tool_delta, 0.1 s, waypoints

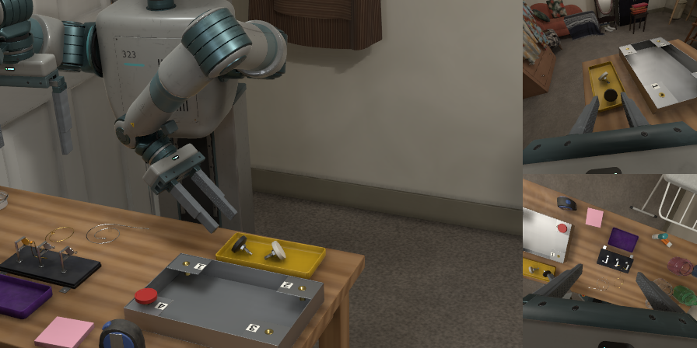R -449 611 1446, 0 100 0, -97 0 26, 128. L -126 834 1538, 65 62 -44, -56 0 -83, 52. Camera 904, -2 43 90, 100 5 0

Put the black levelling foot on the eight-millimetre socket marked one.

R500500500 L492500544501499499500
